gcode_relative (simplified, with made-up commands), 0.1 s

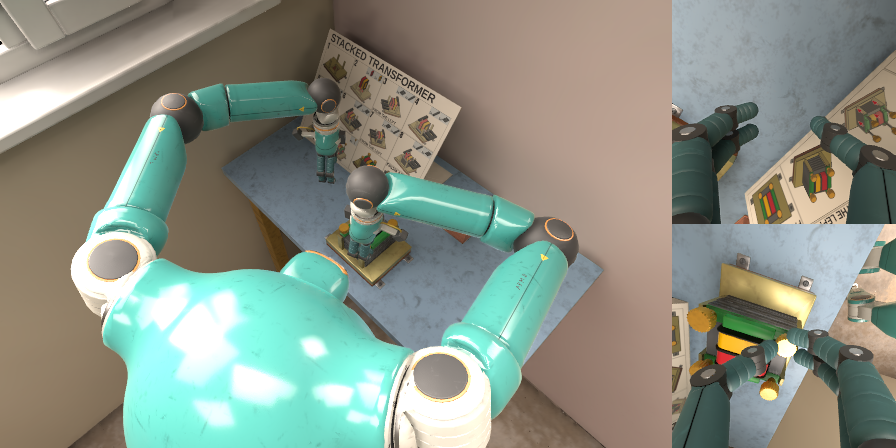R 339 -35 115, 9 3 -100, -99 9 -9, 11, tips 0 -14 144, 12 11 145, -12 17 146. L 541 135 76, -1 0 -100, 98 18 -1, 49, tips 0 34 146, 12 -32 147, -12 -32 147. Base. Camera -95 -183 916, 48 24 -84, 37 -93 -6

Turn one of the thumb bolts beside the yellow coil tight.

T1 G91 G1 X-0.2 Y-0.3 Z0.0 A1.1 B0.4 C-13.0 S0.0
